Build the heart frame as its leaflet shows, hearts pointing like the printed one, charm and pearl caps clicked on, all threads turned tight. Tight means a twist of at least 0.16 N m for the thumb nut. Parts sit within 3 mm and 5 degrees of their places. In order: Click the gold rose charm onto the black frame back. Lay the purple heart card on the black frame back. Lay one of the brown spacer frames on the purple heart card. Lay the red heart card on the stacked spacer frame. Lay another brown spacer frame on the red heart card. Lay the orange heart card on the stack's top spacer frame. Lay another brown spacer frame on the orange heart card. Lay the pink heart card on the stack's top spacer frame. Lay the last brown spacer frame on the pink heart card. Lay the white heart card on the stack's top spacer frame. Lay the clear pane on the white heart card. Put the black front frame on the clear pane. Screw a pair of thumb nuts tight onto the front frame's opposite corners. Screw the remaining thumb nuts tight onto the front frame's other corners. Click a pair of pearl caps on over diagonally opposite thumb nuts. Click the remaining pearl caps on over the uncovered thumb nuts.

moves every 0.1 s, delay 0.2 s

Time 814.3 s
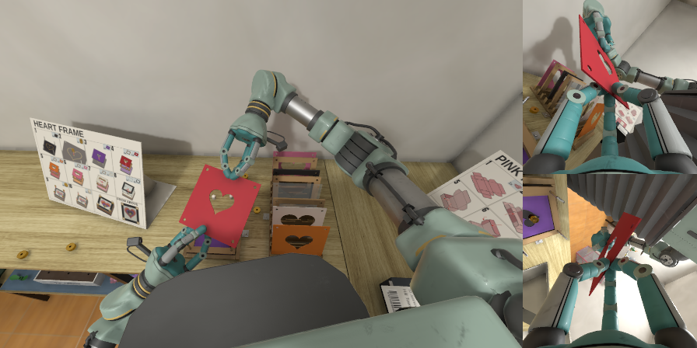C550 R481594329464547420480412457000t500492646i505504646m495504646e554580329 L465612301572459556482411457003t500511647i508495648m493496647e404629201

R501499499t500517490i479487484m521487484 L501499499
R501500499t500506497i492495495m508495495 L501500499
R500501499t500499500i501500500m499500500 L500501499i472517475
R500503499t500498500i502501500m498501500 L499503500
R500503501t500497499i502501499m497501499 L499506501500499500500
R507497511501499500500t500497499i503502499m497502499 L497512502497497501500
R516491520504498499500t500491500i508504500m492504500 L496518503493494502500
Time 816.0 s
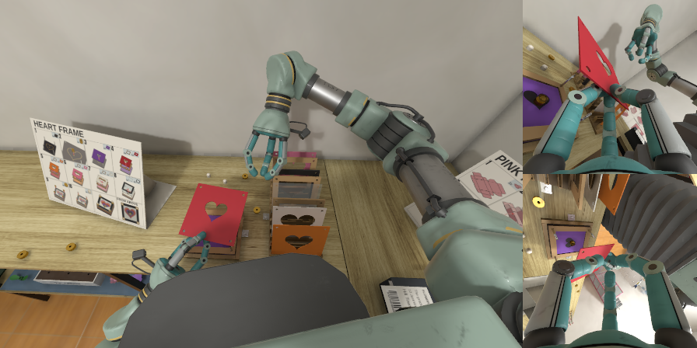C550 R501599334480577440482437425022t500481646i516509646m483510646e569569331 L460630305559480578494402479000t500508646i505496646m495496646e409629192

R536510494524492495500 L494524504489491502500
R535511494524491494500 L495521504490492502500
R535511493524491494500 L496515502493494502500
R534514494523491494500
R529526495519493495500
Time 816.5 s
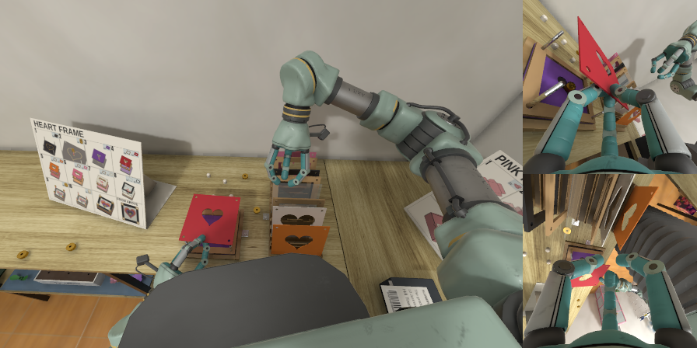C550 R514604333491593465488464407022t500481646i517509646m483510646e583566327 L457641308549494587499400494000t500508646i505496646m495496646e411629190

R522537496514495496500
R514534497509497498500
R507522498
hold
hold
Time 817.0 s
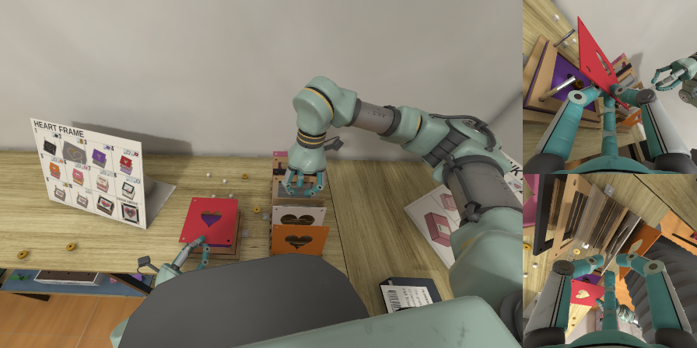C550 R525615332499599488495488401022t500481646i517509646m483510646e592568323 L456643308546498589500400497000t500508646i505496646m495496646e411629190

L500499499
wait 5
R500499499
hold
hold
R500507499 L501502499500499499500
R500514498 L501505499
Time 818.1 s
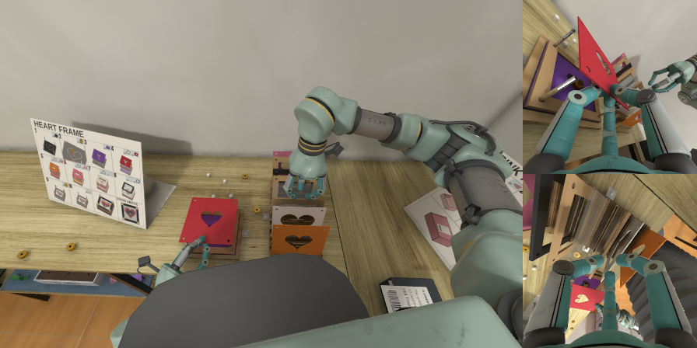C550 R526617332499599490496490401022t500481646i517509646m483510646e593570322 L456643308546498589500400497000t500508646i505496646m495496646e411629190

R500520497 L501508499499499499500
R500521497 L501509499
R500519497 L500510499
R500517497 L500510499
R500512497 L500508499
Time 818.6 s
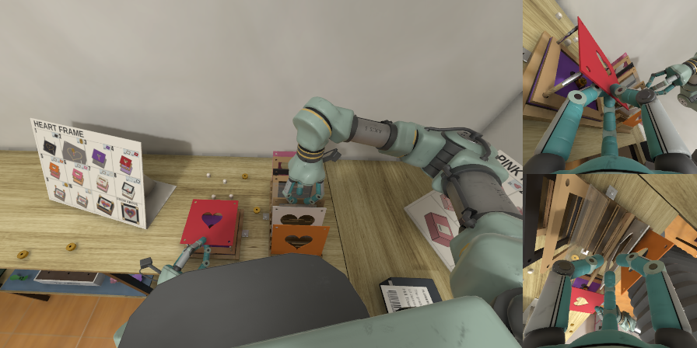C550 R526623332499599490496490401022t500481646i517509646m483510646e593573321 L457646308545498589499400498000t500508646i505496646m495496646e413629190

hold
R500502498
hold
hold
hold
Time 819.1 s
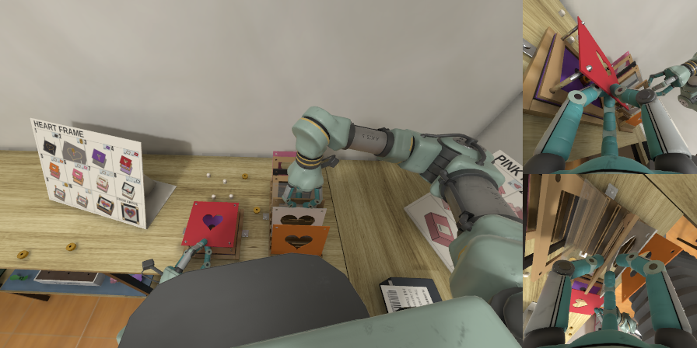C550 R526627331499599490496490401022t500481646i517509646m483510646e594576320 L457649308545498589499400498000t500508646i505496646m495496646e415630190

hold
hold
L499499499
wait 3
Rt500504500i497499500m503498500 L500504499497500500500t500482489i478514482m521513483
Ri496498500m504498500 L500510499494500501500t500494497i492505495m508505495
Rt500504500 L500515499491501501500t500501500i501500500m499500500
Rt500504500i496498500m504498500 L499517498491501501500t500502500i502499500m498499500
Rt500504500i496498500m504498500 L495513491493501501500t500502500i502499500m497499500
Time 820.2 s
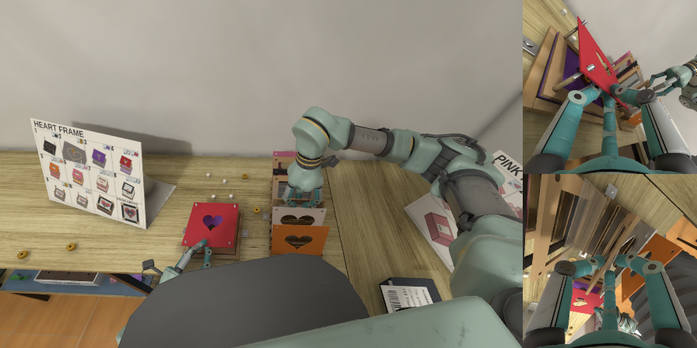C550 R526627331499599490496490401017t500484646i515509646m485508646e594576320 L457650308545500589499400500000t500508646i506496646m495496646e414630190

Rt500504500i496498500m504498500 L491507483t500503499i503498499m497498499
Rt500499500i496497500m504497500 L488502476t500504499i505498500m496498500
Rt500499500i500499500m504497500 L487499475499500500500t500503500e493487480
Ri501500500m505497500 L490494479496500500500m497499501
R500496500m505497500 L494488487492500500500
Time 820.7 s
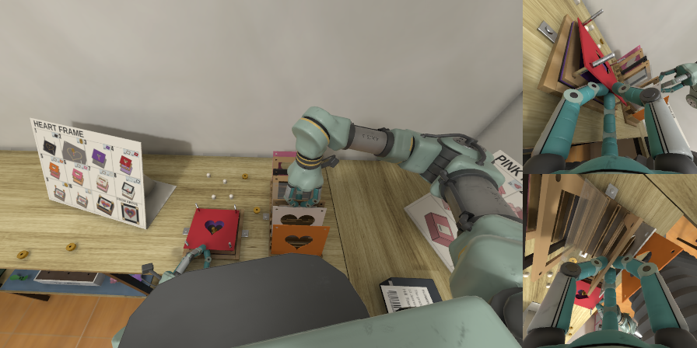C550 R526627331499599490496490401008t500487647i510506647m490506647e594576320 L455655304546508588500400509008t500513646i509493646m491494646e409627188

R500480503t500505498i493496497m506496497 L500481498489500500500
R499462506t500515493i482489489m516490488 L505478508488500501500
R497446507t500523486i473484479m524485477 L512481519
R496438506t500524485i473484477m526484475e490464513 L518489526
R495436504t500524485m526484476 L518501522
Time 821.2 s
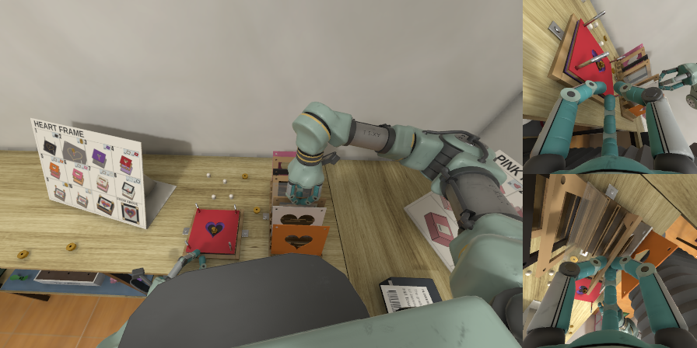C550 R526623332499599490496490401002t500487647i507504646m495504646e593573321 L453651301546517587500402519013t500515647i512492647m488493647e398621188

R494435502 L514510514499500500500
R493435502499500500500t500523486 L508516505
R491438501498500500500 L504517501
R485449500493502501500 L502514499
R478463499487504502500 L499506498501500500500
